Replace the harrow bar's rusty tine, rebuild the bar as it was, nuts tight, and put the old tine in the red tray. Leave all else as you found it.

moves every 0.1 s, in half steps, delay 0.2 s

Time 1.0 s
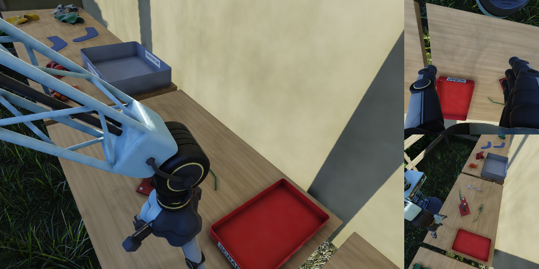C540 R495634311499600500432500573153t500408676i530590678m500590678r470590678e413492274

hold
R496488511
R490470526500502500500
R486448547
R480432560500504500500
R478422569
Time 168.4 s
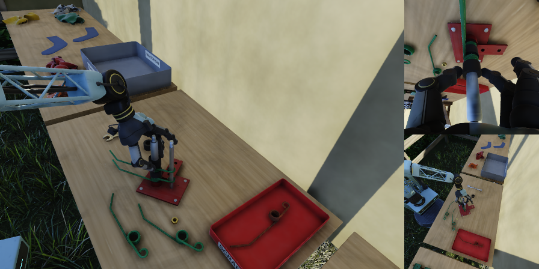C540 R474648389545589491532493594040t500467675i530594676m500530678r470593677e392550297

R457474508t500489500i500519487m500511500r500516490
R453446509500504498500i500513491r500514490
R463422507498506498500i500509493r500512490
R478396504498508498500r500509493
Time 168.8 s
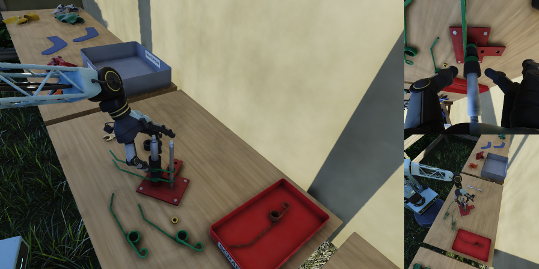C540 R470646389545589491532493594064t500455675i530615665m500542678r470611667e389549297

R493384497500510498500i500502498
R511380484500512498500i500501499
R521386468497512496500
R534406443497512496500i500503497
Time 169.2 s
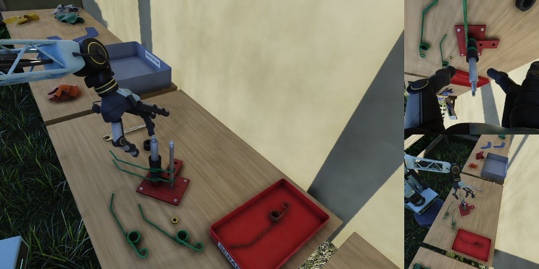C540 R464626390546588488537493593072t500451675i530624658m500546678r470625657e382548295

R547428420497514496500i500503497
R556462405497512496500
R561496398497510496500i500503497
R559530400497510496500
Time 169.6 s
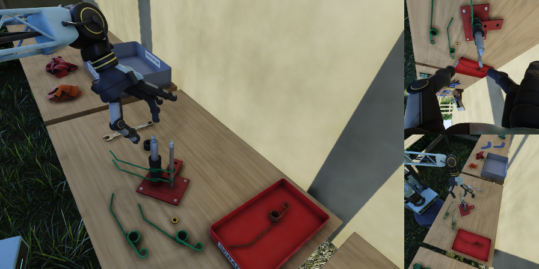C540 R471606379547587484545492589072t500451675i530623659m500546678r470625657e377547292

R555554409499508496500
R547580422500506498500
R537594432500504498500
R529608448
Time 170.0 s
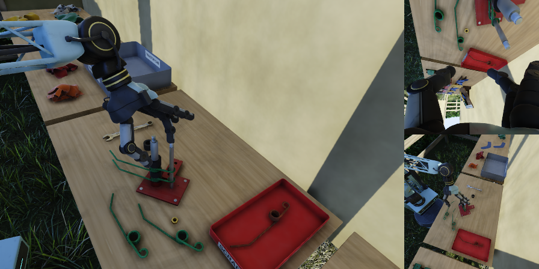C540 R483610359547586480551492586072t500451675i530622659m500546678r470625657e371546289

R525614457
R522616462
R520616466
R519610470
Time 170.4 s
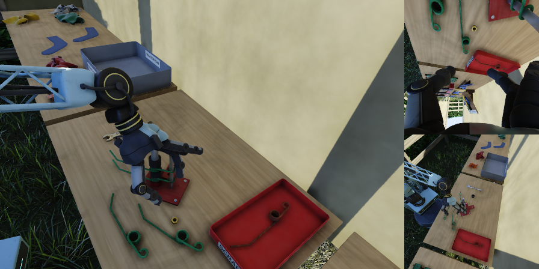C540 R488628348547585479552492585072t500451675i530622659m500546678r470625657e371546288

R520602476
R517580483
R515556491
R508528497
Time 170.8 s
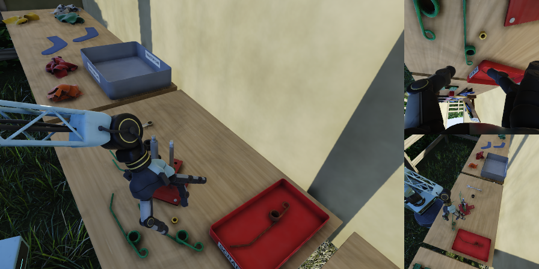C540 R493652341548585479552492585072t500451675i530622659m500546678r470625657e379547289

hold
hold
hold
R506516497500502500500t500502500i500502498m500498500
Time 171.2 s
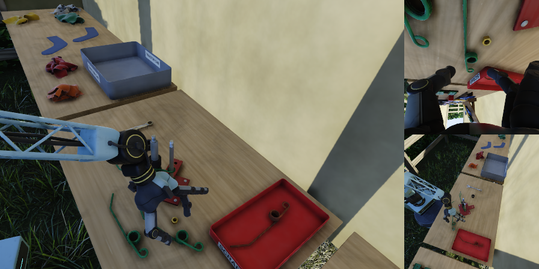C540 R495662339548585479552492585072t500451675i530622659m500546678r470625657e384547289

R509534496500504498500t500505500m500495500e535506500
R513544496t500509500m500492500e541508501
R511540494498502500500t500511500i500503497m500490500
R509536496500502500500t500506500i500502498m500491499r500499501
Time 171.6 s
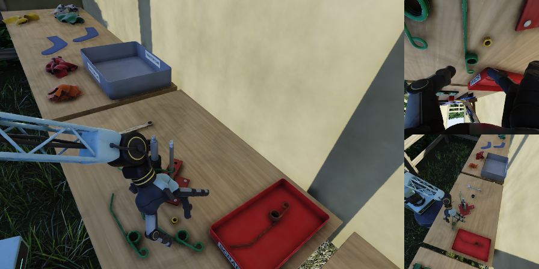C540 R496665339548585478553492584069t500452675i530622660m500545678r470625657e387548289

R509532496t500500501i500504497m500499500r500500499
R506518497t500501500m500499500
Rt500503500m500496500r500501499
Rt500512497i500498501m500483496r500499500
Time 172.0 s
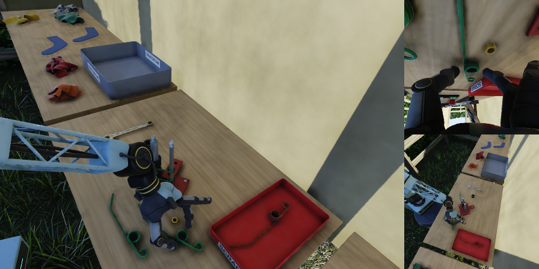C540 R499673338548585477554492584052t500460676i530621661m500535677r470624658e394550290

Rt500503500i500501499m500499500r500504496
Rt500505499i500499501m500495499r500503497
Rt500511498i500495504m500486497r500502498
Rt500520495i500493506m500471490r500498501
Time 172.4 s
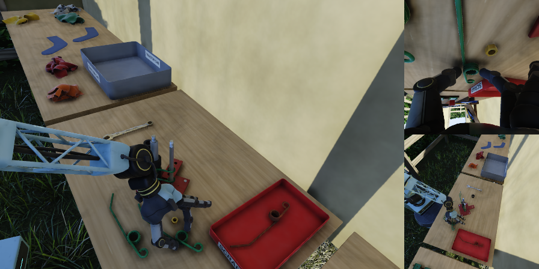C540 R499674338548585477554492584037t500466675i530622659m500527676r470619662e394550290

Rt500522493i500492506m500469488r500495504
R500496500t500523492i500492506m500469487r500495504
R500474500i500492506m500469487r500496503
R498448502i500492505r500497502
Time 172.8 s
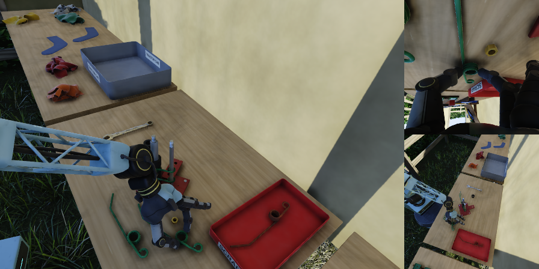C540 R499674338548585477554492584032t500469675i530617663m500524676r470614666e394550290

R495420507i500492505
R494402513i500492505r500498501
R490386522i500492505r500499501
R485376529i500492504r500497502
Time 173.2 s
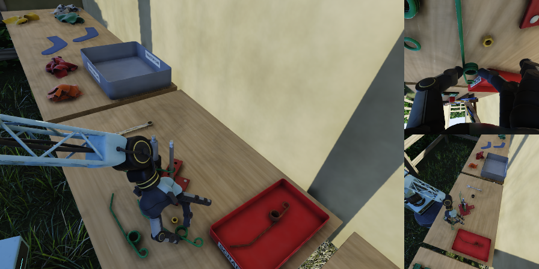C540 R498665339548585477554492584032t500470675i530607670m500524676r470609670e389548289

R482374534
R479376540500498500500i500496502r500499501
R475384551500496502500i500496501
R467394565500492502500
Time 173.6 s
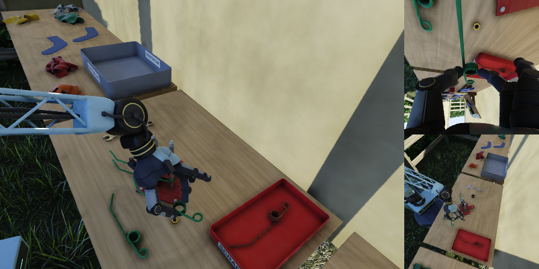C540 R495640344548585477554492584032t500470675i530598675m500524676r470607671e378547288

R462410580501490504500i500498501r500501499
R454428592501486506500
R449448603501482506500
R444464608503482506500
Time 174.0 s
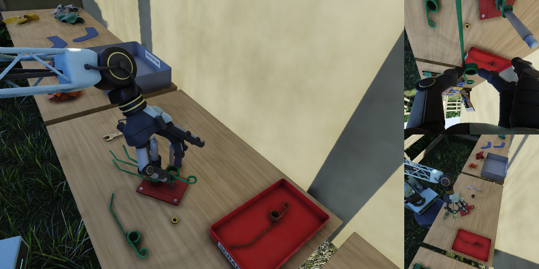C540 R490620355548586480551492586032t500470675i530594676m500524676r470606672e375546289

R448480605503482508500
R454492594503484508500
R467510565503488504500
R480524536502492502500
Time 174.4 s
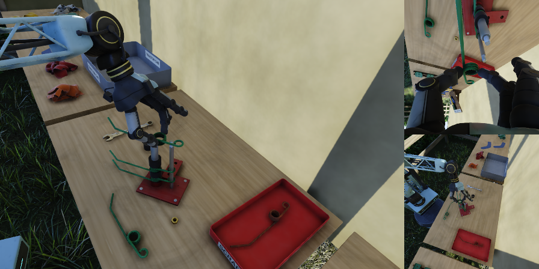C540 R478609379546588488539493592032t500470675i530595676m500524676r470603673e380547293

R492520514
hold
hold
hold
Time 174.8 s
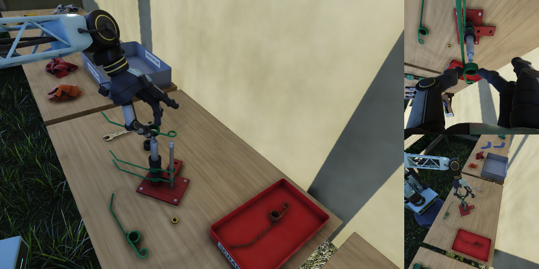C540 R473612389545589491533493594032t500470675i530595676m500524676r470603673e384548295

hold
hold
R498514500502500502500
R496528503502498502500
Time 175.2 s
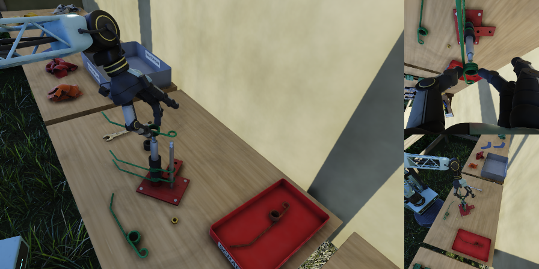C540 R473612389544589492533492594032t500470675i530595676m500524676r470603673e384548295

R498536502502498500500
R498536500
R500536500
R500532500
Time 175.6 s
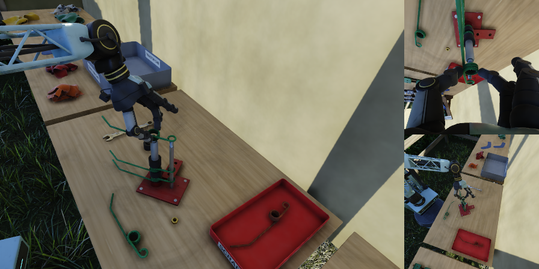C540 R473618389544589493532491594032t500470675i530595676m500524676r470603673e383548295

R500520500
hold
hold
hold
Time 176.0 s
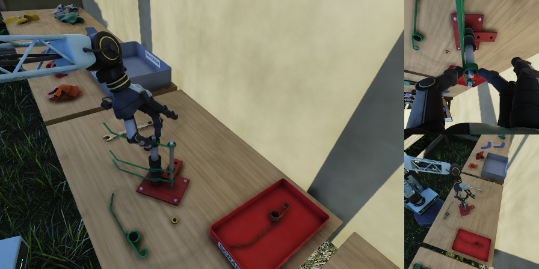C540 R473624389544589493532491594032t500470675i530595676m500524676r470603673e384548295

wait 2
R500522500
R502548500
R504566499e518504501
R502566498e521504502
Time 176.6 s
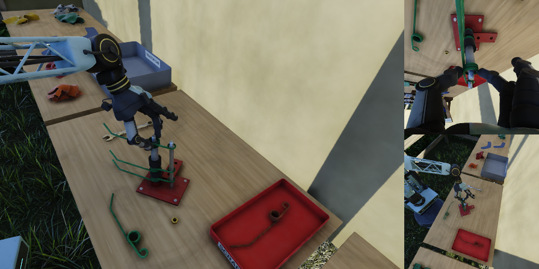C540 R473627389544589493532491594032t500470675i530595676m500524676r470603673e384548295

R500558498499500496500
R498540500499500492500
R498520500
hold
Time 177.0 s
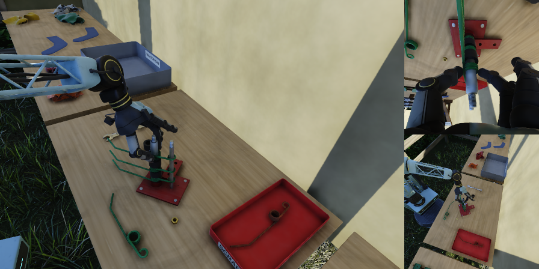C540 R473638389545589493532491594032t500470675i530595676m500524676r470603673e387549296

hold
Rt500517495m500476491r500504498
Rt500506499m500491498r500501499
Rt500499500m500500501r500499500
Rm500500499r500499501
